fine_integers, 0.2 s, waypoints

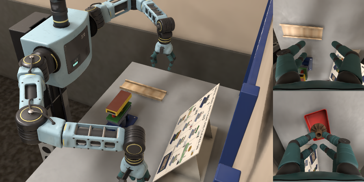R 530 -391 169, 0 0 -100, -100 9 0, 14, tips 18 -14 130, 19 16 131, -19 11 129, -19 -11 129. L 430 284 211, 0 0 -100, 100 -1 0, 66, tips 19 41 131, 19 -41 131, -19 -41 131, -19 41 131. Base. Camera 726 -920 1035, -26 73 -63, 94 35 1
52959,-39107,16903,21142,-23204,-29,1390,1819,-1423,13044,1857,1587,13077,-1857,1100,12892,-1857,-1094,12926,43020,28385,21104,22322,22097,-9,6632,1858,4127,13068,1857,-4126,13124,-1857,-4131,13097,-1857,4137,13077,0,0,0

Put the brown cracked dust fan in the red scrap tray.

52618,-39034,17121,21144,-23215,-3,0,1818,-1142,12929,1857,1003,12886,-1857,1106,12900,-1857,-1085,12930,42659,28468,21239,22307,22084,6,6603,1858,4184,13066,1857,-4134,13123,-1857,-4213,13097,-1857,4203,13076,-71,20,-4
